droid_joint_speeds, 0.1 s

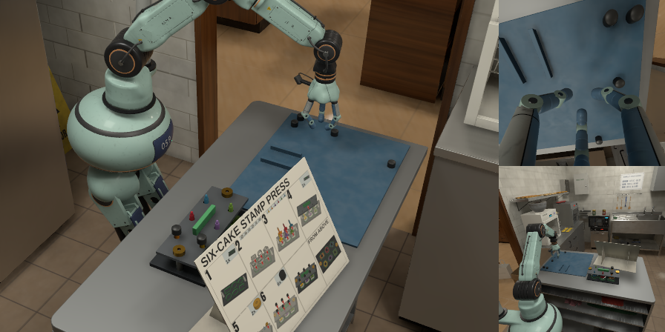R joints -5 36 81 -1 57 -35, 572 46 99, 0 0 -100, 77 64 0, 34, tips 0 -25 147, 22 13 147, -21 12 147. Torso joints 303. Base. Camera 859 -1611 1211, -23 76 -61, 95 31 2

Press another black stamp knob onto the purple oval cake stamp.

[-0.34, 0.34, -0.44, -0.14, 0.07, 0.22, 0.77, 0.000, 0.000, 0.000, 0.000, 0.000, 0.000, 0.000, 0.000, 0.000, 0.000, 0.000, 0.000, 0.00]
